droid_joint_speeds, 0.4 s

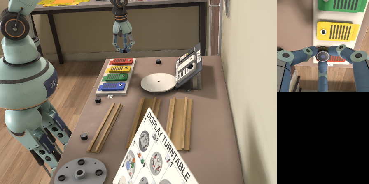R joints -26 30 111 -4 34 -124, 412 202 126, 0 0 -100, -89 45 0, 23, tips 0 -19 146, 17 10 146, -17 9 146. Torso joints 309. Base. Camera 728 -1278 803, -15 84 -53, 99 12 -10

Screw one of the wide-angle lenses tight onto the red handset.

[-0.24, 0.34, -0.22, -0.05, -0.10, -0.86, 0.94, 0.000, 0.000, 0.000, 0.000, 0.000, 0.000, 0.000, 0.000, 0.000, 0.000, 0.000, 0.000, 0.000]
